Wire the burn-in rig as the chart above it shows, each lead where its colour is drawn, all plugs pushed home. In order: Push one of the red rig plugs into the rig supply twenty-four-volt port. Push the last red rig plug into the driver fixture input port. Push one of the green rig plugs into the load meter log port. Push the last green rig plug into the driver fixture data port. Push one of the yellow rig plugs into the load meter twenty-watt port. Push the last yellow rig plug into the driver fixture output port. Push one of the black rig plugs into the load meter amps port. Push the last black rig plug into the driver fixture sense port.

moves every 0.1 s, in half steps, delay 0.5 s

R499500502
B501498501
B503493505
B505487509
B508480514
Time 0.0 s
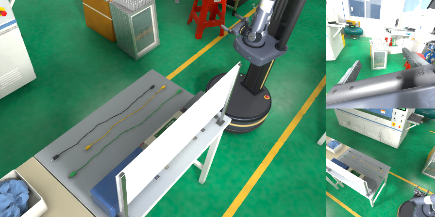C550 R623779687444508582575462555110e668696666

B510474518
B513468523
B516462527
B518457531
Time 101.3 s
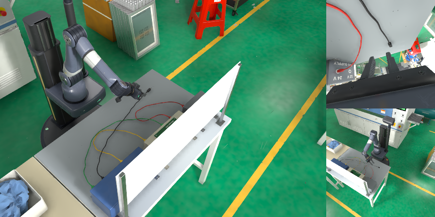C550 R489818553548569555424500565031e403734563

hold
hold
hold
hold
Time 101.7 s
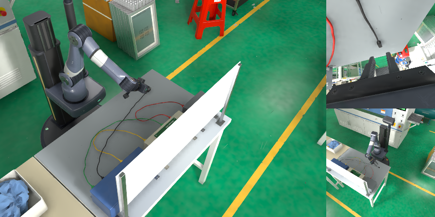C550 R493821565542568560418500557031e408735565

R503510506
R510522515
R513534518500502500500
R513542518
R508538514
R503528506
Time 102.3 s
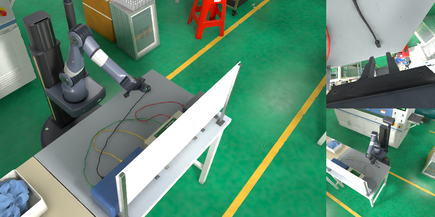C550 R493822566542568560418500558031e408735565

R501516503
R499508502
hold
R498500499
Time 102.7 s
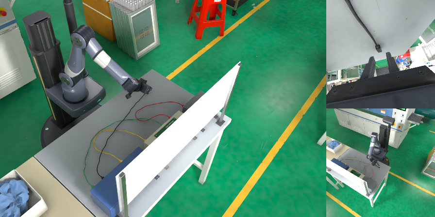C550 R496830570542568560419500558031e413737564

R498500499500500500469
hold
hold
hold
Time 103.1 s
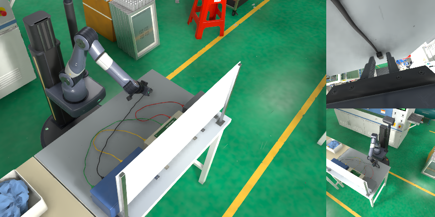C550 R497833571542568559419500558031e415738564

hold
hold
hold
hold
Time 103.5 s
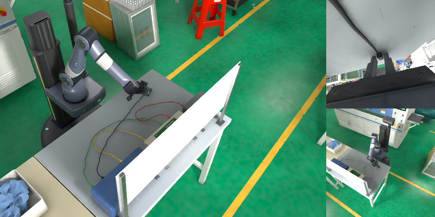C550 R497834571542568559419500558016e415738564

R498482492500504500500
R499466481500508500500
R497454469500518500500
R497452460500530500500
R496450450498536499500
R497456443498536499500
R497464439500536500500
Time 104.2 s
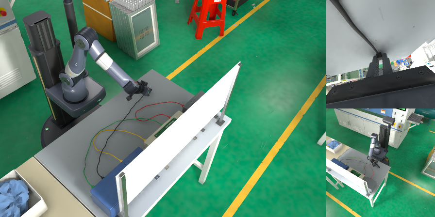C550 R497831569544568558420500560012e412737564

R496470436500538500500
R494474435500538500500
R494480433500536500500
R494486431500536500500
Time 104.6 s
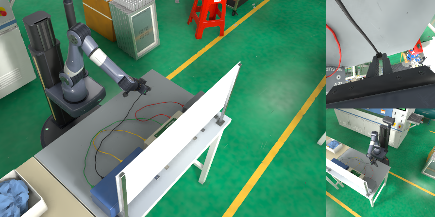C550 R496821560556568547435500576012e402733567

R496488432500536500500
R494490431498536499500
R495492429498536499500
R495496429500538500500
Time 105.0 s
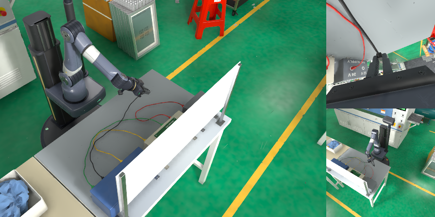C550 R496815548566568532456500590012e397731569

R495498429500538500500
R497500430500536500500
R498502428500536500500
R503502428498536499500
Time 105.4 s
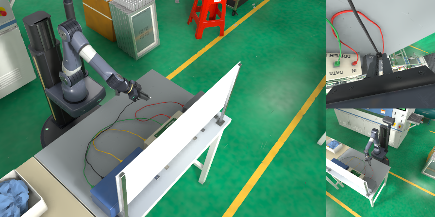C550 R495813532572568514482500598012e394731569

R504504429497538501500
R508510431499538502500
R510512432500536500500
R515516435500536500500
